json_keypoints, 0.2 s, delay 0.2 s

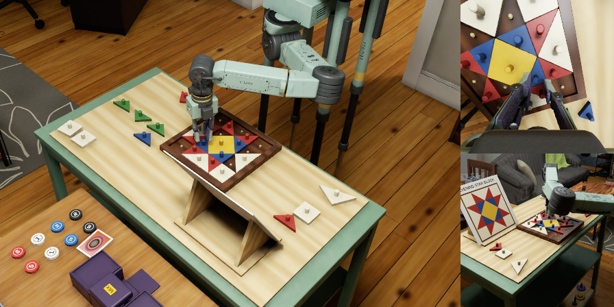R 643 32 898, 0 0 -100, 93 -36 0, 24. Base. Camera 1541 945 2038, -54 -48 -69, -68 73 3
{"arm": {"points": [643.2, 31.8, 1018.3, 623.0, 39.9, 898.3, 663.7, 24.0, 898.3]}, "base": [0.0, 0.0, 0.000]}

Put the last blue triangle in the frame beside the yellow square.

{"arm": {"points": [686.4, -43.0, 1042.9, 666.0, -34.8, 923.0, 706.6, -50.7, 922.9]}, "base": [-0.2, 0.0, 0.000]}
